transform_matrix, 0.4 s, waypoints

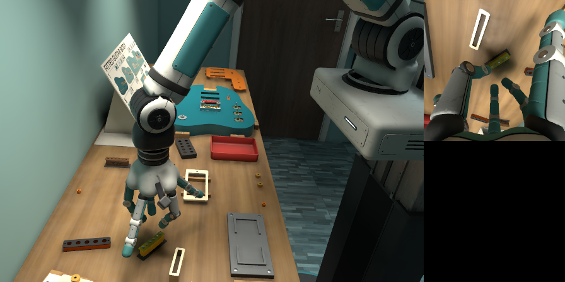R 557 158 80, 0 -1 -100, 76 -65 0, 31, tips 0 -24 147, 110 -36 132, 13 19 147, -13 19 147, -111 -36 131. Base. Camera 527 747 600, -12 -87 -49, -99 9 7
matrix: 0.649 0.761 -0.003 0.557 0.761 -0.649 -0.011 0.158 -0.010 0.005 -1.000 0.080; gripper: 0.031; thumb: 0.000 -0.024 0.147; index: 0.110 -0.036 0.132; middle: 0.013 0.019 0.147; ring: -0.013 0.019 0.147; little: -0.111 -0.036 0.131
base: 0.000 0.000 0.000

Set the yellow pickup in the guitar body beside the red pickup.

matrix: 0.682 0.732 0.001 0.562 0.732 -0.682 -0.005 0.172 -0.003 0.004 -1.000 0.061; gripper: 0.030; index: 0.113 -0.037 0.128; middle: 0.014 0.019 0.147; little: -0.114 -0.037 0.128
